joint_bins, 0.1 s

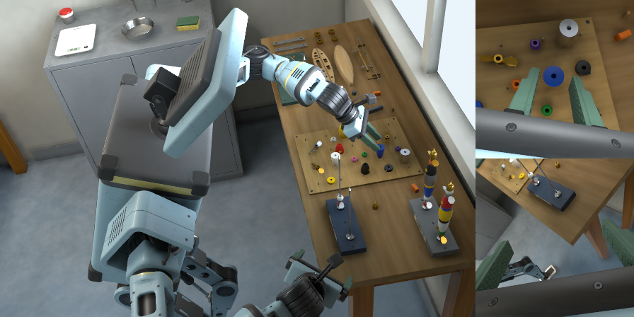R joints 69 87 -41 123 126 -54 -27, 418 -276 1071, 27 75 -60, 83 -50 -26, 110. L joints 94 52 -80 101 54 -58 41, 623 254 934, 60 -15 -78, -25 -97 -1, 38. Torso joints 442. Base. Camera 392 -972 2126, -12 71 -70, 99 1 -15

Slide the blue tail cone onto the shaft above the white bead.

128 128 128 129 128 128 128 255 126 127 128 126 126 130 128 87 128 128 128 128
